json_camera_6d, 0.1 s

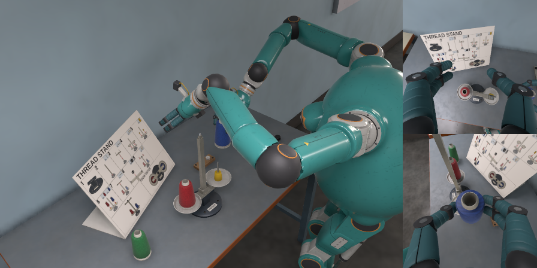R 82 -31 1366, -54 84 12, -59 -47 66, 42, tips 0 -29 145, 12 29 146, -12 31 147. L -87 -48 1142, -53 32 78, 59 -52 62, 64, tips 0 41 145, 12 -40 147, -12 -40 147. Base. Camera 1088, -5 -79 -61
{"right": {"position": [0.082, -0.031, 1.366], "rotation": [-0.604, -0.281, -0.746, -0.590, -0.472, 0.656], "gripper": 0.042, "thumb": [0.000, -0.029, 0.145], "index": [0.012, 0.029, 0.146], "middle": [-0.012, 0.031, 0.147]}, "left": {"position": [-0.087, -0.048, 1.142], "rotation": [-0.602, -0.794, -0.086, 0.593, -0.517, 0.618], "gripper": 0.064, "thumb": [0.000, 0.041, 0.145], "index": [0.012, -0.040, 0.147], "middle": [-0.012, -0.040, 0.147]}, "base": [0.000, 0.000, 0.000]}

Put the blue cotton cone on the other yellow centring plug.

{"right": {"position": [0.061, -0.010, 1.325], "rotation": [-0.623, -0.303, -0.722, -0.546, -0.492, 0.678], "gripper": 0.027, "thumb": [0.000, -0.016, 0.142], "index": [0.012, 0.018, 0.144], "middle": [-0.012, 0.021, 0.145]}, "left": {"position": [-0.087, -0.048, 1.142], "rotation": [-0.602, -0.794, -0.085, 0.593, -0.517, 0.617], "gripper": 0.064, "thumb": [0.000, 0.041, 0.145], "index": [0.012, -0.040, 0.147], "middle": [-0.012, -0.041, 0.147]}, "base": [0.000, 0.000, 0.000]}
